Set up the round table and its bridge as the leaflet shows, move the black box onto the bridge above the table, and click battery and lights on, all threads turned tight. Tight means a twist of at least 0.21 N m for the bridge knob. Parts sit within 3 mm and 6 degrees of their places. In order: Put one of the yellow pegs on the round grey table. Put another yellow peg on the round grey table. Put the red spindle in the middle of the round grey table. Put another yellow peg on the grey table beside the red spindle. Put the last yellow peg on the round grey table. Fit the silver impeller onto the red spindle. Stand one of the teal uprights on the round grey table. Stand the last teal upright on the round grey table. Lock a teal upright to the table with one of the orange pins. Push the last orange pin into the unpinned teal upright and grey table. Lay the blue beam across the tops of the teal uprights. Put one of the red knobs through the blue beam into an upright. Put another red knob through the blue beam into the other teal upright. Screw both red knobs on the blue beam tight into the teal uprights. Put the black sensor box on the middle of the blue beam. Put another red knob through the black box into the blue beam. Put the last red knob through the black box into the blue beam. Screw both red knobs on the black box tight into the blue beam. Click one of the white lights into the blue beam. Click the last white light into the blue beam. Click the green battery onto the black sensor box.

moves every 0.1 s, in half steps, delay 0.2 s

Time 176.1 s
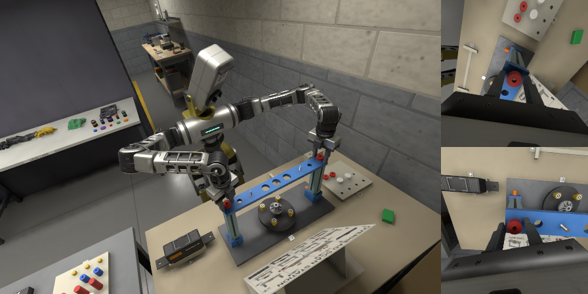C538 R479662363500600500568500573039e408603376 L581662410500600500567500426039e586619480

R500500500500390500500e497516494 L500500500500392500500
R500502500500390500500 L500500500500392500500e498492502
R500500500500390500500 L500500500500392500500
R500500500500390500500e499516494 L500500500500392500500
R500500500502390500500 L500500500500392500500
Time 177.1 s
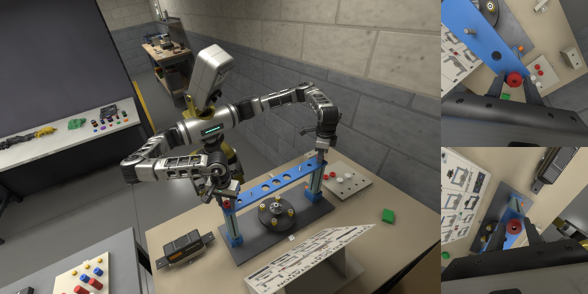C538 R479662363500600500404500527039e407611373 L581662410500600500539500592039e586617481

R500500500500390500500e502508498 L500500500500392500500
R500500500500398500500 L500500500500398500500
R502500500500436500500 L500500500500436500500
R500500500
hold
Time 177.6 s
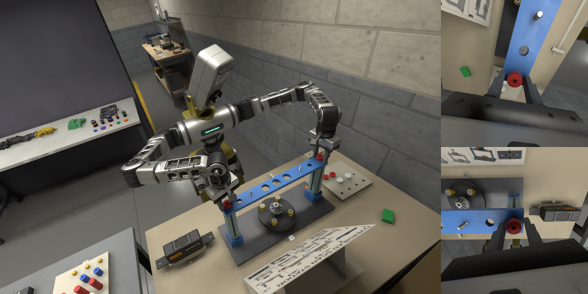C538 R479662363500600500425500434039e407614372 L581662410500600500444500583039e585616481

R500500500500500500481 L500500500500500500481
hold
R500500500
hold
R500500500500508500500 L500500500500508500500
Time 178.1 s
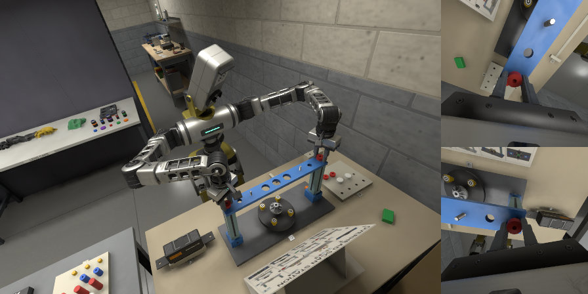C538 R479662363500600500432500426028e408615372 L581662410500600500436500577028e585616481

R500500500500546500490 L500500500500544500500
R500500500500586500500e498488502 L500500500500584500500e500498500
R500500500500606500500 L500500500500604500500
R500500500500610500500e499484504 L500500500500608500500
R500500498500610500500 L500500500500608500500
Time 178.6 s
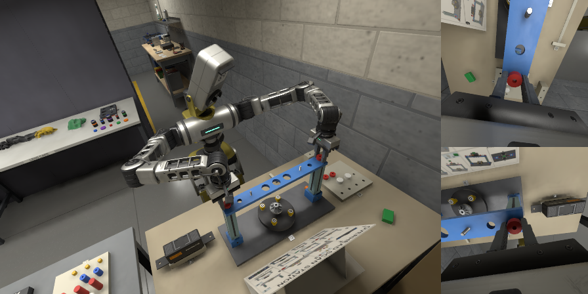C538 R479662363500600500408500461028e407614372 L581662410500600500473500596028e585616481

R500500500500610500500 L500500500500608500500
R500500498498610500500e501484506 L500500500500608500500e500500500
R500500498500610502500 L500500500500608500500
R498500498500610502500 L500500500500608500500
R498500500498610502500e501482506 L500500500500608500500
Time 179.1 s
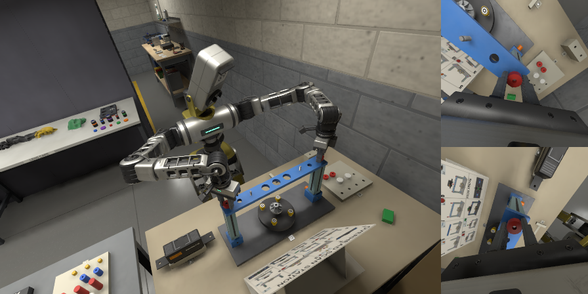C538 R479662363501600500419500558028e407610373 L581662410500600500567500575028e586617481

R498500500500610502500 L500500500500610500500
R498500500500610502500e503480508 L500500500500610500500e500500500
R498500500500610502500 L500500500500608500500
R498500500500610502500e503480508 L500500500500608500500
R498500500500610502500 L500500500500608500500
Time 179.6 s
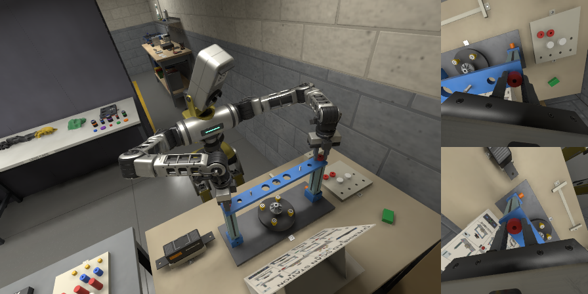C538 R479662363501600500507500600028e407606374 L581662410500600500599500483028e586618481

R498500500500610502500 L500500500500608500500
R498500500500610502500e506480509 L500500500500608500500e500500498
R498500500500610502500 L500500500500608500500
R498500502500610502500e506478511 L500500500500608500500
R498500502500610502500 L500500500502608500500
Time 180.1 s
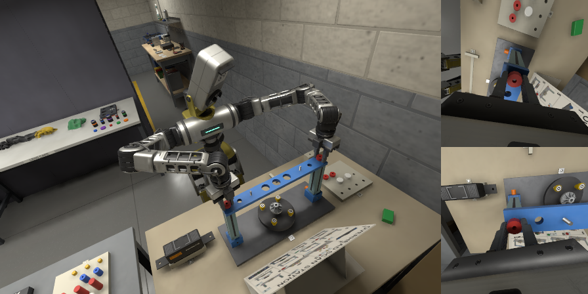C538 R479662363500600499593500537028e408600377 L581662410500600500529500404028e586619481

R498500502502610502500e508476513 L500500500502608500500
R498500502502610502500 L500500500502608500500
R500500502500610502500 L500500500500608500500e500498498
R500500502500610502500 L500500500500608500500
R500500500500610500500e511474517 L500500500502610500500
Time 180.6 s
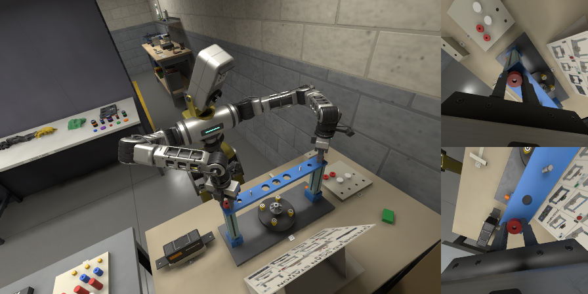C538 R479662363500600500585500448028e409595379 L581662410500600500443500418028e586621480

R500500500500602500500 L500500500502602500500
R500500500500564502500 L500500500500564500500
hold
R500500500500504500500
hold
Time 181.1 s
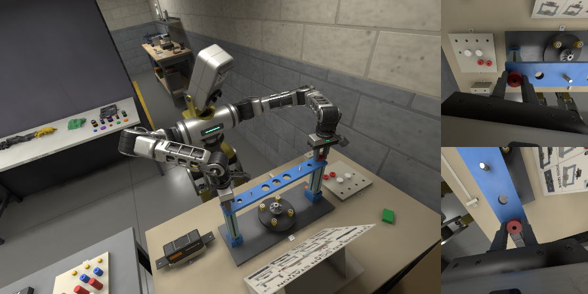C538 R479662363500600500523500403028e412590383 L581662410500600500402500482028e586621480

hold
R500500500500500500511 L500500500500500500511
hold
hold
hold
hold
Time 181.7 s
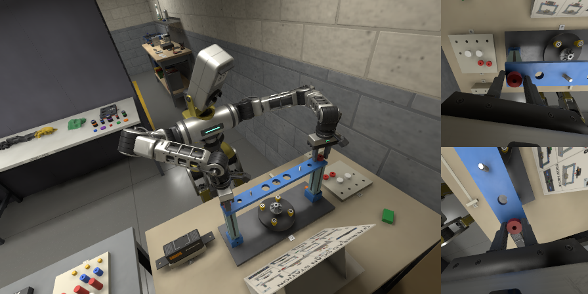C538 R479662363500600500522500403028e411590383 L581662410500600500402500482039e586621480

hold
R500500500500492500500 L500500500500492500500
R500500500500454500500 L500500500500456500500
R500500500502414500500e494518487 L500500500500416500500e498492500
R500500500502394500500 L500500500500396500500
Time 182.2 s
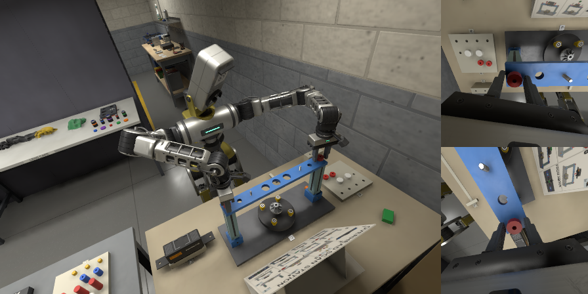C538 R479662363500600500524500403039e411590383 L581662410500600500402500480039e586621480

R500500500500390500500 L500500500500392500500
R500500500500390500500e492522487 L500500500502392500500
R500500500500390500500 L500500500502392500500
R500500500500390500500e494520491 L500500500500392500500e498492500
R500500500500390500500 L500500500500392498500
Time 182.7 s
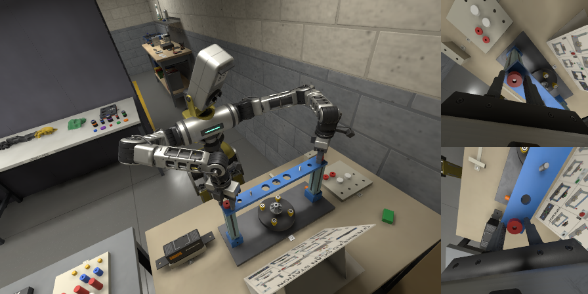C538 R479662363500600500595500470039e409597378 L581662410500600500464500407039e586620480

R500500500500390500500e494518491 L500500500500392498500
R500500500500390500500 L500500500500392500500
R500502500500390500500 L500500500500392500500
R500502500502392500500e497518492 L500500500500392500500
R500500500502392500500 L500500500500392500500
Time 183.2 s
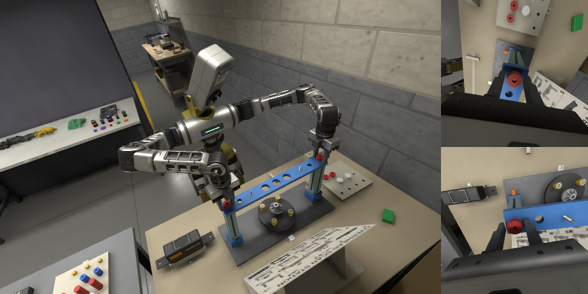C538 R479662363500600500581500558039e408601376 L581662410500600500551500414039e586619481

R500498500500390500500 L500500500500392500500e498492502
R500500500500390500500e497514494 L500500500500392500500
R500502500500390500500 L500500500500392500500
R500500500500390498500 L500500500500392500500
R500500500500390500500e497514496 L500502500500392500500
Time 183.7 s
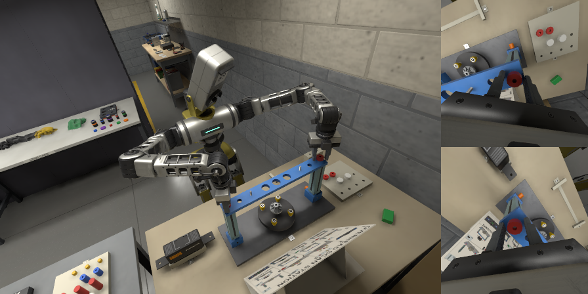C538 R479662363500600500493500600039e407606374 L581662410500600500600500497039e586618481

R500500500500390500500 L500500500500392500500
R502500500500390500500e501510496 L500500500500392500500e496490503
R500500500500390500500 L500500500500392500500
R500500500500390500500 L500498500500392500500
R500502500500390500500e499512496 L500500500500392500500
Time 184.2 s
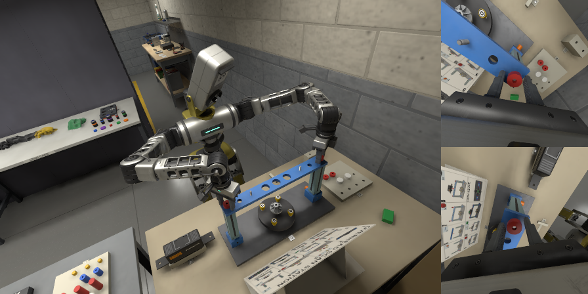C538 R479662363500600500411500546039e407610373 L581662410500600500556500583039e586617481

R500500500500392500500 L500500500500392500500
R500500500500390500500 L498500500500392500500
R500500500502398500500e500510498 L500500500500400500500e498494502
R500500500502436500500 L500500500500436500500
R500498500500476498500
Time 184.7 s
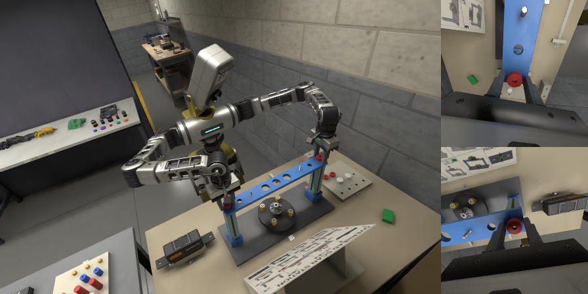C538 R479662363500600500420500440039e408615371 L581662410500600500452500588039e585616481

R500500500
R500502500500500500481 L500500500500500498481
hold
R500500500 L502500500500500500500
hold
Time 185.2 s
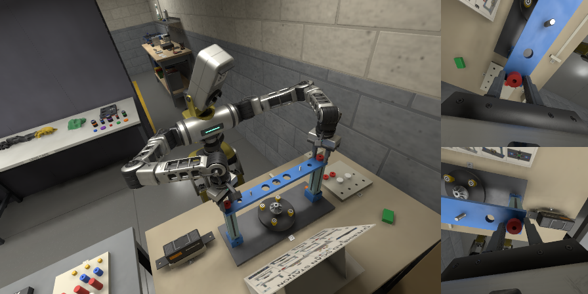C538 R479662363501600500433500426034e407615371 L581662410500600500436500577039e585616481

R500500500500508500500 L500500500500508500500
R500500500500546500500 L500500500500546500500
R500500500500586500500e498490502 L500500500500586500500
R500500500500606502500 L500500500500604500500
R500500500500610502500e501486504 L500500500500606500500
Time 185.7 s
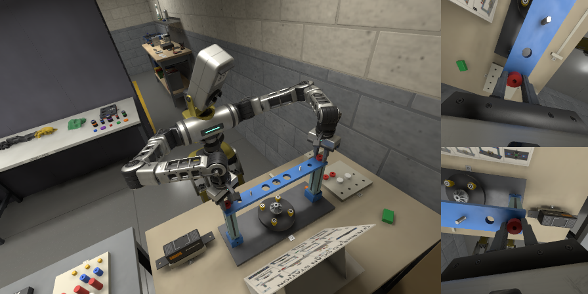C538 R479662363500600500423500436028e407615372 L581662410500600500447500585028e585616481

R500500500500610500500 L500500500500608500500
R498500500500610500500e499484506 L500500500500608500500e502502498
R500500500500610502500 L500500500500608500500
R500500500500610502500 L500500500500608500500
R498500500500610502500e501484506 L500500500502608500500e500500498
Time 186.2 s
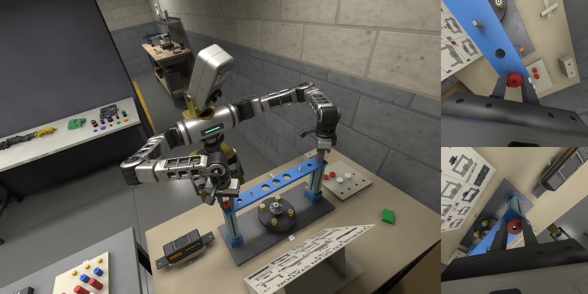C538 R479662363501600500405501531028e407611373 L581662410500600499542500591028e586617481

R498500500500610502500 L500500500502608500500
R498500500500610502500 L500500500500608500500
R498500500500610502500e503482506 L500500500500608500500
R498500500500610502500 L500500500502608500500
R498500500500610502500e505480507 L500500500500610500500e500498498
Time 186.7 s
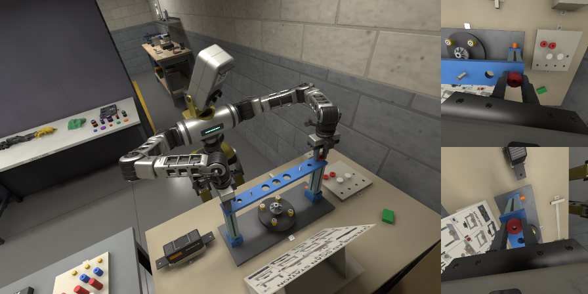C538 R479662363501600499487501599028e407606374 L581662410500600500600500504028e586619481

R500500500500610500500 L500500500500610500500
R500500500500610500500e504480510 L500500500500608500500
R500500500500610500500 L500500498500608500500
R498500500500610500500 L498500498500608500500
R498500500500610500500e504478510 L498500498500608500500e500498498
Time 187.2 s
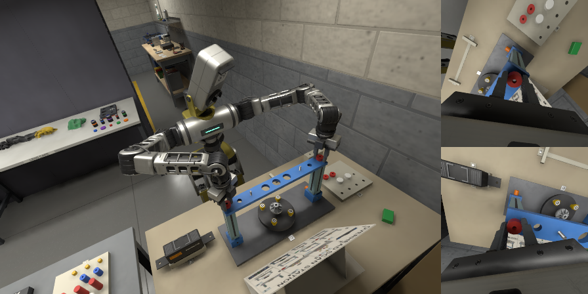C538 R479662363500600500571500571028e408602376 L582662410500600500564500423028e586619481

R500500500500610500500 L498500500500608500500
R500500500500610502500 L500500500500608500500
R500500500500610502500e508476513 L500500500500608500500
R498500500500610500500 L500500500500608500500
R498500500500610500500 L500500500500608500500e500500498
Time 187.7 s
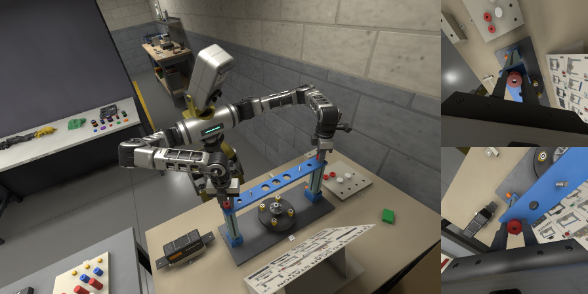C538 R479662363500600500597500477028e409598378 L581662410500600500470500405028e586620480

R498500500500610502500e511474517 L500500500500608500500
R500500500500602502500 L500500500500602500500
R500500500500564502500 L500500500500564500500
R498500500500524500500 L500500500500524500500
hold
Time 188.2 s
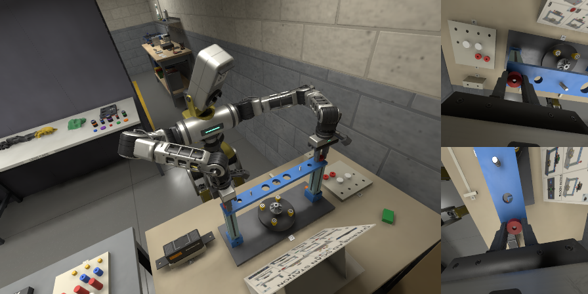C538 R479662363500600500533500406028e411591382 L581662410500600500404500472028e586621480

hold
R500500500500500502511 L500500500500498500511
hold
L500500500500500500500
hold
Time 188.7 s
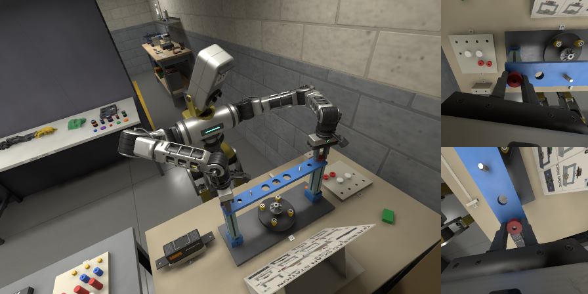C538 R479663363500600500522500403039e412590382 L581662410500600500402500482039e586621480

R500500500500492500500 L500500500500492500500
R500500500500454498500 L500500500500456500500
R500500500500414498500e490518489 L500500500500416500500e498494500
R500500500500394500500 L500500500500396500500
R500500500500390500500 L500500500500392500500
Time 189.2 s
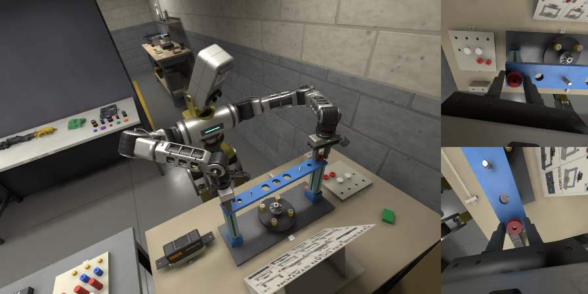C538 R479662363500600500536500407039e411592382 L581662410500600500405500469039e586621480

R500500498500390500500e494520487 L500500500500392500500
R500500500500390500500 L500500500500392500500
R500500500500390500500 L500500502500392500500e498490502
R500500500500390500500 L500500500502392500500
R500500500500392500500e499516492 L498498498500392500500
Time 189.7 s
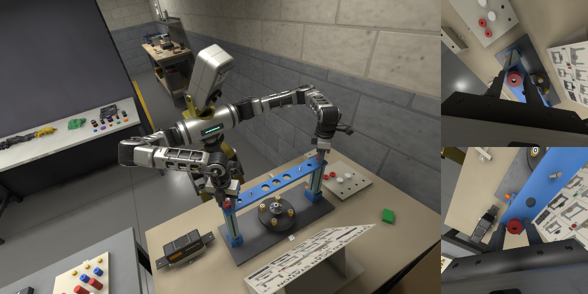C538 R479662363500600500598500480039e409597378 L581662409500600500473500404039e586620480

R500500500500392500500 L500500500500392500500
R500500500500390500500 L500502502500392500500
R500502500500390502500e499516492 L500502500500392500500
R500500500500390500500 L500500498500392500500
R500500502500390500500 L500498500500392500500
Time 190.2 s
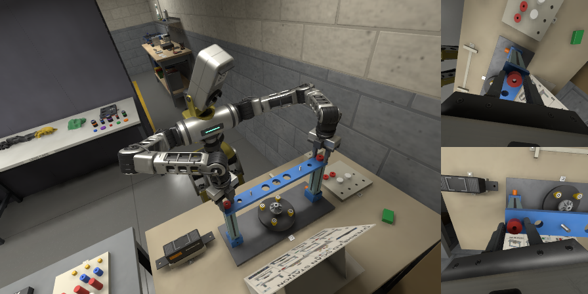C538 R479662363500600500568500573039e408603375 L581662410500600500567500426039e586619481

R500502500500390500500e499516494 L500500500502392500500e498494500
R500500500500390500500 L500500500500392500500
R500500500500390500500 L500500500500392500500
R500500500500390500500e499512496 L500500500500392500500e498494502
R500500498500390500500 L500500500500392500500
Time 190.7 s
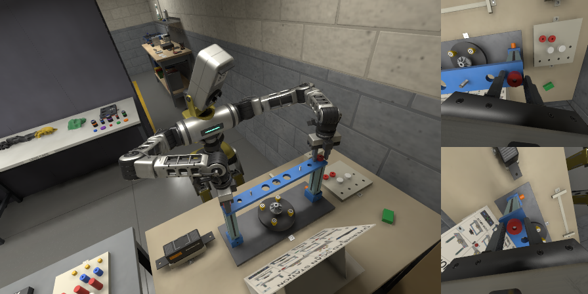C538 R479662363500600500473500596039e407608374 L581662409500600500599500517039e586618481

R500498500500390500500 L500500500500392500500
R500500500500390500500e499512496 L500500500500392500500
R500502500500392500500 L500500500500392500500
R500500500500392500500 L500500500500392500500e498492502
R500500500502390500500 L500500500500392500500
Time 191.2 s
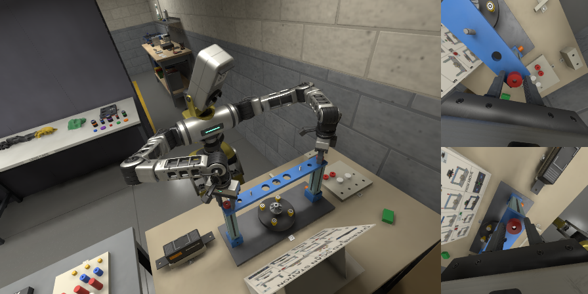C538 R479662363500600500404500527039e407612372 L581662410500600500539500592039e586617481

R500500500500390500500e500508498 L500500500500392500500
R500500500500398500500 L500500500500400500500
R500500500500434500500 L500500500500436500500
hold
R500500500 L500500500
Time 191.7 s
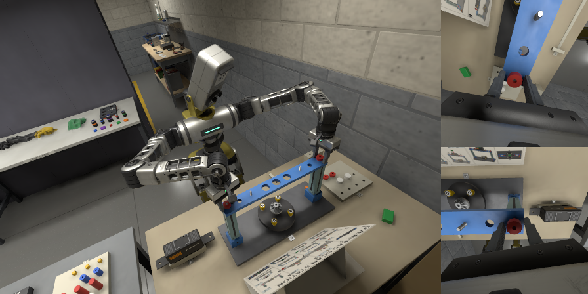C538 R479662363500600500429500429039e408615371 L581662410500600500440500580039e585616481

R500500500500500500475 L500500500500500500475
hold
R500500500 L500500500
hold
hold
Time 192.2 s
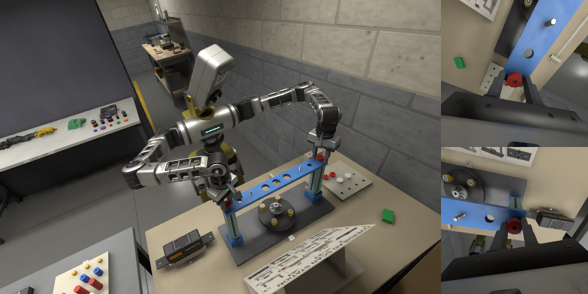C538 R479662363500600500433500426029e408615371 L581662410500600500436500577039e585616481

hold
R500500500500508500500 L500500500500508500500
R500500500500546500500 L500500500500544500500
R500500500500586500500e498488502 L500500500500584500500e498496500
R500500500500606500500 L500500500500602500500
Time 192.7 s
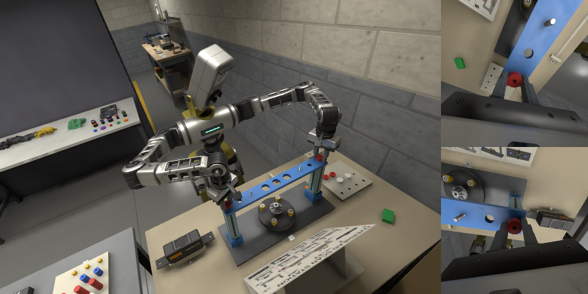C538 R479662363500600500428500430029e407615371 L581662410500600500441500581028e585617481

R500500500500608500500e499484504 L500500500500606500500
R500500500500608500500 L500500500500606500500
R500500500500610500500 L500500500500606500500
R500500500498610500500e501486504 L500500500500608500500
R500500498498610502500 L500500500500608500500
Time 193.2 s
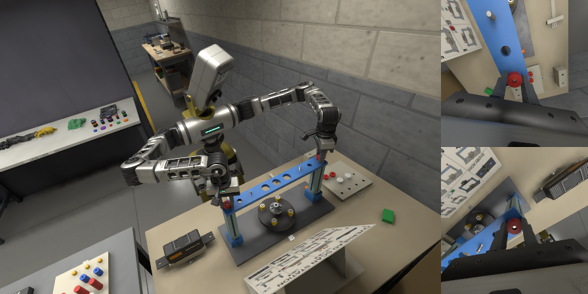C538 R479663363500600500400500510029e407612372 L581662410500600500521500598028e586617481

R500500498500608502500e501482506 L500500500500606500500e500500500
R498500500500608500500 L500500500500606500500
R498500500500610500500 L500500500500608500500
R498500500500610502500e501484506 L500500500500608500500
R498500500500610502500 L500500500500606500500
